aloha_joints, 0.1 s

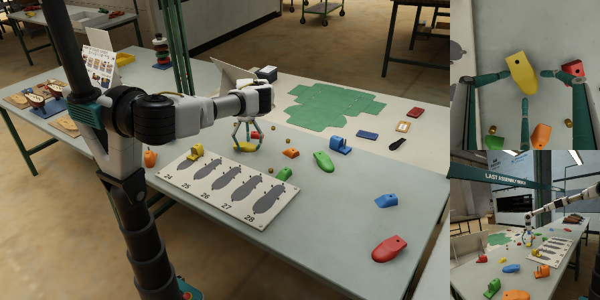R joints 76 15 -99 48 -92 71 -118, 652 -56 28, 0 0 -100, 89 -46 0, 79, tips 0 -46 199, 40 23 199, -39 23 199. Torso joints 492. Base. Camera -483 -826 954, 64 52 -57, 57 -82 -10
[1.325, 0.263, -1.724, 0.830, -1.605, 1.247, -2.067, 0.45, 0.000, -0.046, 0.199, 0.040, 0.023, 0.199, -0.039, 0.023, 0.199, 0.492, 0.000, 0.000, 0.000]

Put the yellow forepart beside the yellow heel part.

[1.313, 0.257, -1.726, 0.817, -1.608, 1.236, -2.073, 0.46, 0.000, -0.046, 0.199, 0.040, 0.023, 0.199, -0.040, 0.023, 0.199, 0.492, 0.000, 0.000, 0.000]
